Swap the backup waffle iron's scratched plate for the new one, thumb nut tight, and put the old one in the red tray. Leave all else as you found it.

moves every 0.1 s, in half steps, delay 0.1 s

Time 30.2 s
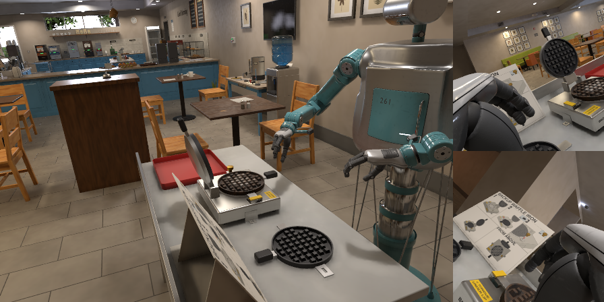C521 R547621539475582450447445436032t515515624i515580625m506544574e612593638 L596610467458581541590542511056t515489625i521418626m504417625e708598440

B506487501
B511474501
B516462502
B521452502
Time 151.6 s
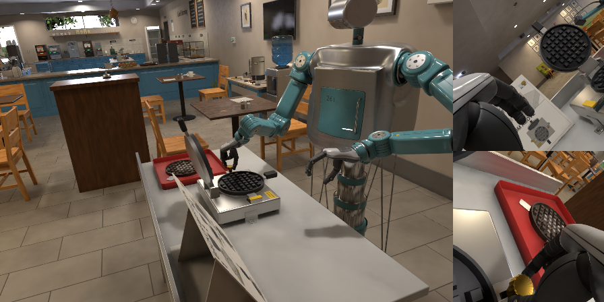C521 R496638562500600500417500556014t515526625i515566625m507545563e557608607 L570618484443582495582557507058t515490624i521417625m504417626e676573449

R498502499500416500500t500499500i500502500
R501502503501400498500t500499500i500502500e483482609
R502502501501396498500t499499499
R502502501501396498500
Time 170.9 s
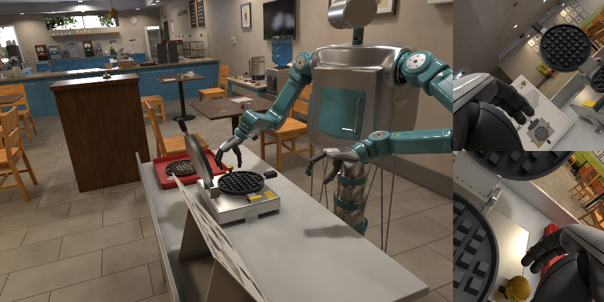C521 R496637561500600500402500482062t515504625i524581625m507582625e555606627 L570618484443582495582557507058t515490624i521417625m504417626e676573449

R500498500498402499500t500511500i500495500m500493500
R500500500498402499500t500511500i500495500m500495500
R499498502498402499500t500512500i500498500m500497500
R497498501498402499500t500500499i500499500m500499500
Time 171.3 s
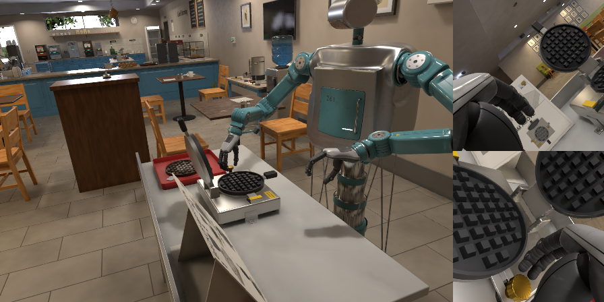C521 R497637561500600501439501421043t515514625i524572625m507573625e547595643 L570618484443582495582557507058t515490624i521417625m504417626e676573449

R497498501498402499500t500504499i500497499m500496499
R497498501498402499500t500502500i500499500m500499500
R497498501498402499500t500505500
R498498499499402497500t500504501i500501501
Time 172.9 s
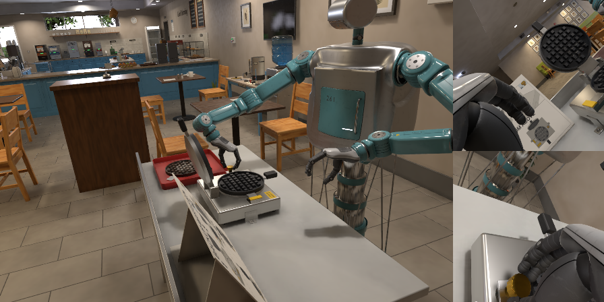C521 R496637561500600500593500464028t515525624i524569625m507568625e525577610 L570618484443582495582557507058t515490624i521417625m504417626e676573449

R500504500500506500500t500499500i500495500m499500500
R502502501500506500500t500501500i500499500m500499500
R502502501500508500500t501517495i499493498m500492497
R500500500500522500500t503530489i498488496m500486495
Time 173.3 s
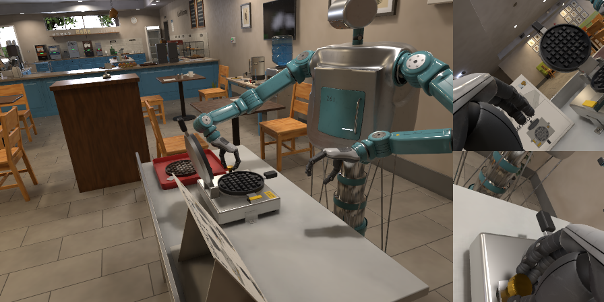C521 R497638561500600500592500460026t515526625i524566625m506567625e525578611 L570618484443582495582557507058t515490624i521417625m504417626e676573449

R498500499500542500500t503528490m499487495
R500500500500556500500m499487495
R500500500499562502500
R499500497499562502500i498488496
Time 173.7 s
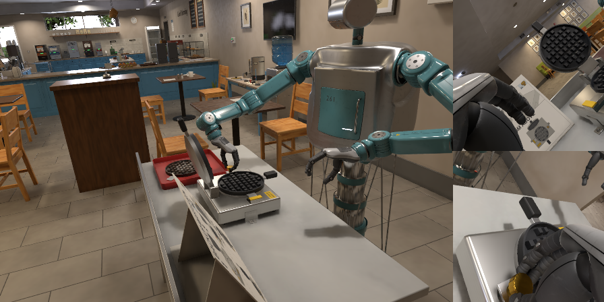C521 R496638562500600501574500433021t514529624i524565625m506565625e527581619 L570618485443582495582557507058t515490624i521417625m504417626e676573449

R499500497500560500500
R498500499500560500500
R498500499498560499500t505530488i498487496m499486494
R498498499497550501500t506533486i497485495m499485493
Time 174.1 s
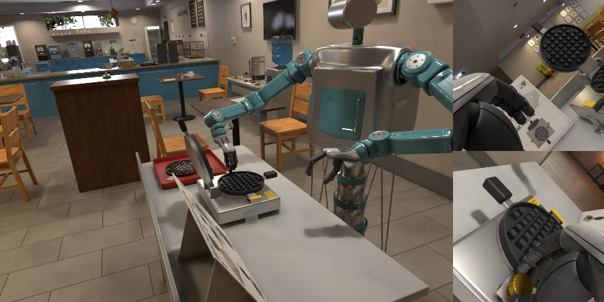C521 R497638562500600501538501407021t514529624i524565625m506565625e532585632 L570618484443582495582557507058t515490624i521417625m504417626e676573449

R499498497499536502500t507537483i497483494m499483492
R498498496500524500500
R498498496500520500500
R498498496500520500500
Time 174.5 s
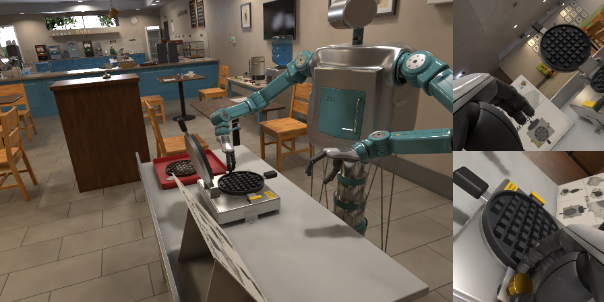C521 R497638562500600500514500401020t514529624i525565625m505564624e536586639 L570618485443582495582557507058t515490624i521417625m504417626e676573449

R498498496500520500500
R498498496500530500500
R498498496499548502500
R497498498499548502500
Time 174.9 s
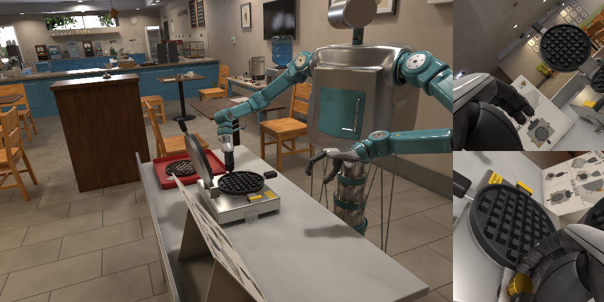C521 R497638562501600500493500400019t512529624i525564625m505564624e537586642 L570618485443582495582557507058t515490624i521417625m504417626e676573449

R495498497500534500500t510537483m501484493
R495498497500524500500
R498500499500500500500
Rt513537483
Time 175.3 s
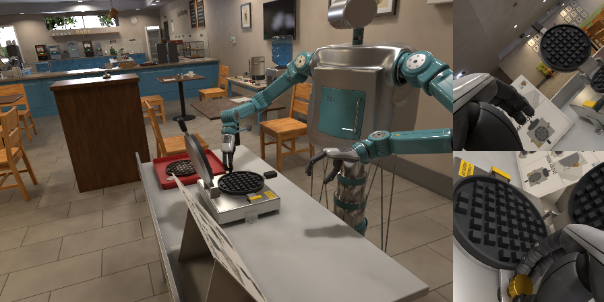C521 R497638562501600500471500404019t510529624i525563624m506565625e540587645 L570618485443582495582557507058t515490624i521417625m504417626e676573449

hold
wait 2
Rt512535484
R499500497t506518495i498493498m499492497
R498500496502498501500t499500500i500501500m500500501
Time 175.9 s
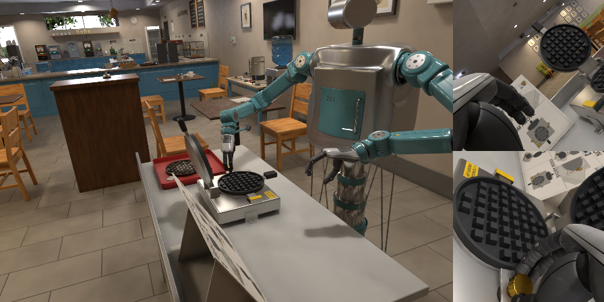C521 R497638562501600500475500403019t512529624i525563625m506564625e540587645 L570618484443582495582557507058t515490624i521417625m504417626e676573449

Rt500499500m500501500
Rt500499500i500502500m501502500
R498502499501498498500t500500499i500502500m500503499
Rt500499499i500504500m500504500
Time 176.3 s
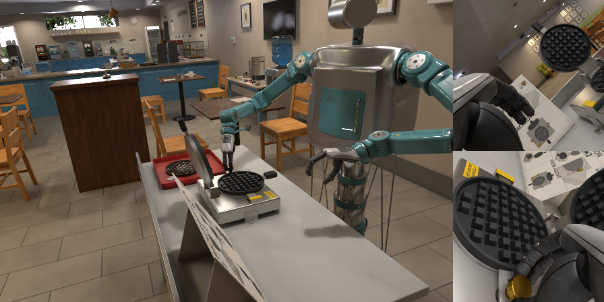C521 R496638561500600500476500403025t511525624i526565625m507566625e540587644 L570618484443582495582557507058t515490624i521417625m504417626e676573449

Rt502496499i499505500m500505500
Rt504497500m500503501
Rt504500501i498498501m500498501
R500502500500502500500t502500501m500495501
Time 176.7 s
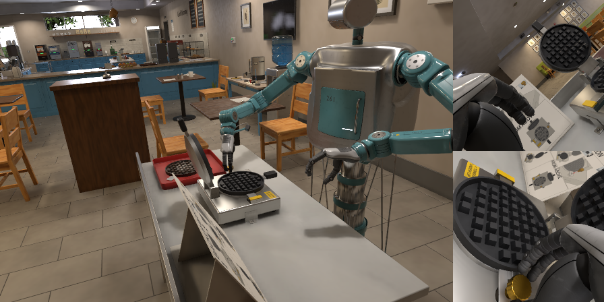C521 R496638561501600500477500403033t514522624i525570625m507570625e539587644 L570618484443582495582557507058t515490624i521417625m504417626e676573449

R500502500500504500500m500494500
R500500500500504500500i500494500m500494499
R500500500500504500500i500494500m500494500
R500500500502506501500i500494500m500494500
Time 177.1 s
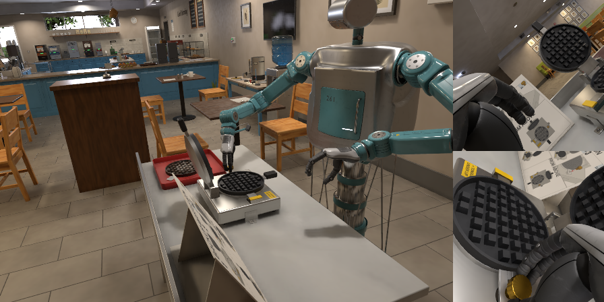C521 R496638561501600500474500403027t515522625i524565626m507564625e540587644 L570618484443582495582557507058t515490624i521417625m504417626e676573449

R502500501500510500500t501505499i500497499m500498499
R501500503500520500500t502519496i499491497m499493496
R501502503500528500500t503533489i497485494m499487492
R499500502500532500500t505538485i497481492m499482491
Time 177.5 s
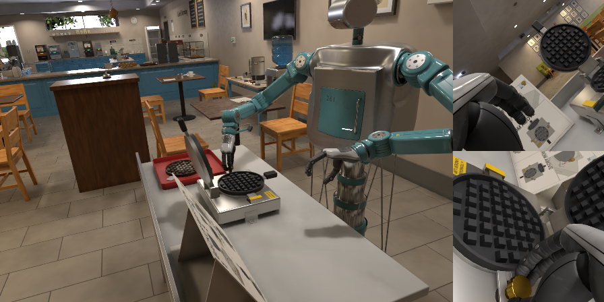C521 R496638561501600500464501407022t514525624i524563626m506562625e541588645 L570618484443582495582557507058t515490624i521417625m504417626e676573449

R500500500500532500500t506536485m499482491
R500500500500530500500t507537485i496479492m499480491
R500500500500526500500t508534487i496482493m498482492
R500500500500518500500t510535486i495481493m498481491
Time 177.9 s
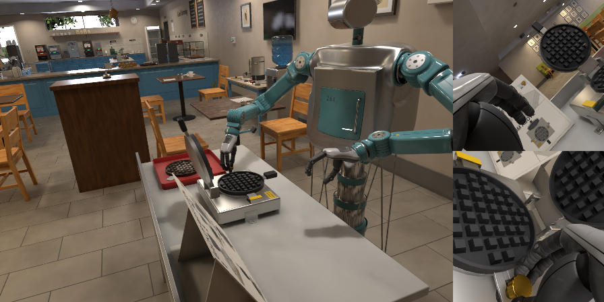C521 R496638561501600500444500417020t510527624i525561625m509562625e543591645 L570618484443582495582557507058t515490624i521417625m504417626e676573449

R502500501500512500500t511537484i496481492m496480490
hold
R500500500t512537484
Ri496479491m502484492
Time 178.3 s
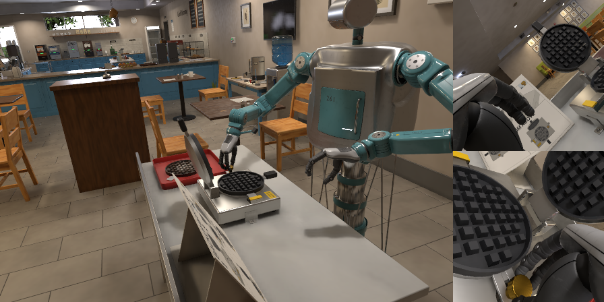C521 R496638561501600500438500421018t511527624i524562626m502559624e545592644 L570618484443582495582557507058t515490624i521417625m504417626e676573449

hold
hold
Rt508529490i497483494m503488494
Rt502510498i499494499m501496499
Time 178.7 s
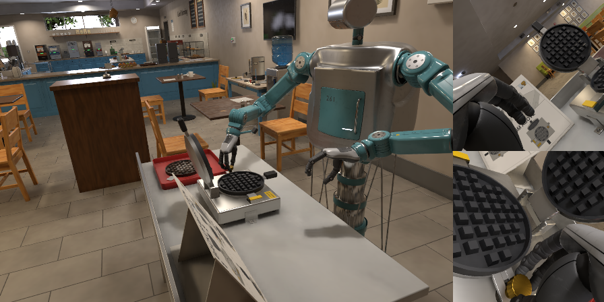C521 R496638561501600500438500421018t512527624i524562626m503558624e545592644 L570618484443582495582557507058t515490624i521417625m504417626e676573449

Rt499500500i500501500m499500500
Rt499499500m498501500
Rt500499499i499502499m499502499
Rt500499499i500502499m499502499
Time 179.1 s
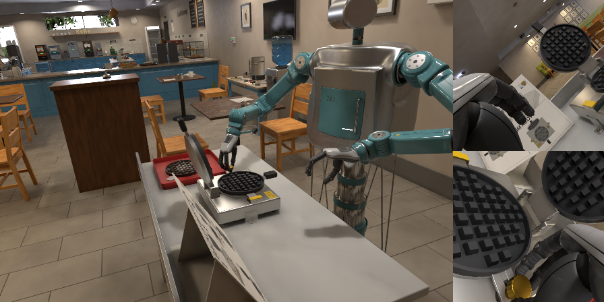C521 R496638561501600500438500421023t511524624i524564626m502560625e545592644 L570618484443582495582557507058t515490624i521417625m504417626e676573449

Rt501496500i500507500m499507500
Rt503491500i500511500m501514501
Rt503487500i500515500m502518501
Rt502488501i500514500m503517501
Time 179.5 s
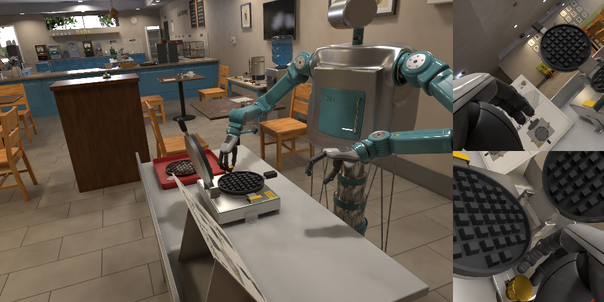C521 R496638561501600500438500421037t513518624i524572625m502570625e545592644 L570618484443582495582557507058t515490624i521417625m504417626e676573449

Rt501493500i500510500m503511500
Rm503506500
hold
hold
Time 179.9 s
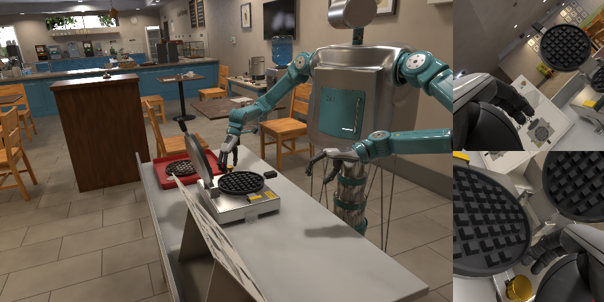C521 R496638561501600500438500421059t514510624i524584625m505584625e545592644 L570618484443582495582557507058t515490624i521417625m504417626e676573449

hold
R500496500
R500492500
R500476500
R501460503499500502500
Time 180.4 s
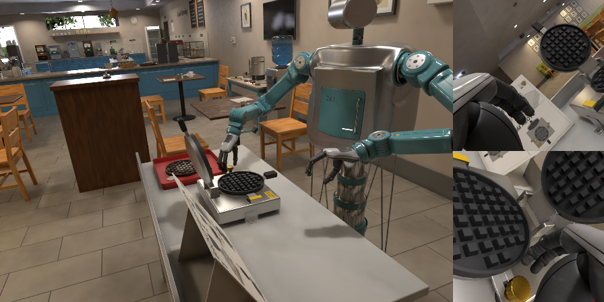C521 R496637561501600500438500421060t515510624i524584625m506584625e545592644 L570618484443582495582557507058t515490624i521417625m504417626e676573449

R501444513491502506500
R503438528482502509500
R502450547470504516500
R503468560461506522500
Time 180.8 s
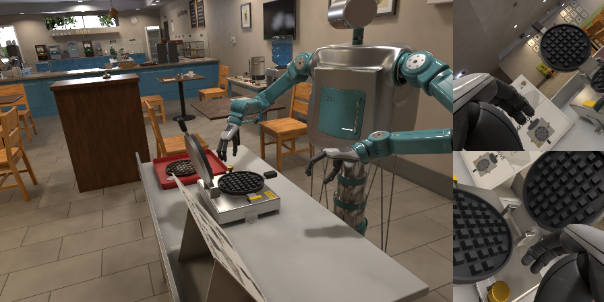C521 R496625565495599490437489423060t515510624i524584625m506584625e545588651 L570618484443582495582557507058t515490624i521417625m504417626e676573449

R507478565455506525500
R506482564455504525500
R504486555463504523500
R502490544471504519500
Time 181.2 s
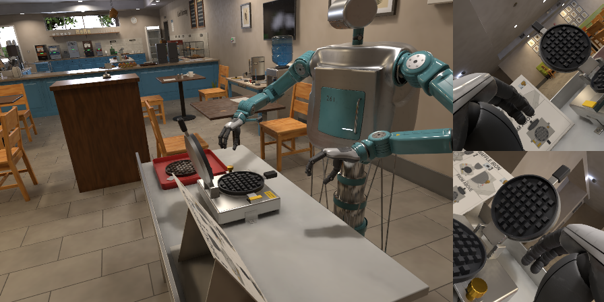C521 R497620577477589461440456434060t515509624i524584625m506584625e560581670 L570618484443582495582557507058t515490624i521417625m504417626e676573449

R501494532480504513500
R500496522486502507500
R499498512
hold
